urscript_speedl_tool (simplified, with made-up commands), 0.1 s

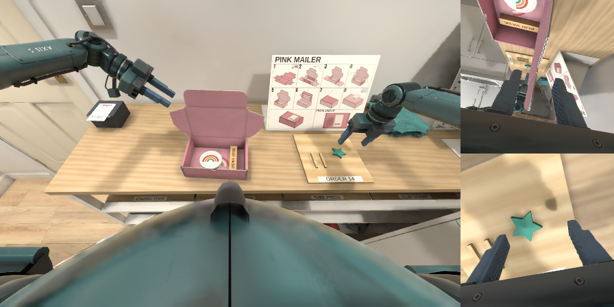R 461 473 415, 0 100 7, 100 0 -9, 76. L -194 312 455, 76 65 -5, 7 0 100, 40. Base. Head 0 53. Camera 1371, 0 80 60, 100 0 0

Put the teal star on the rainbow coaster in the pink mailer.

right: speedl(in_tool([-0.029, -0.068, 0.118, -0.05, 0.01, 0.70]), a=5)
right: rq_move(80)
left: speedl(in_tool([0.000, 0.000, 0.000, 0.00, 0.00, 0.00]), a=5)
left: rq_move(161)
set_base([0.000, 0.000, 0.00])
set_head([0.00, 0.00])
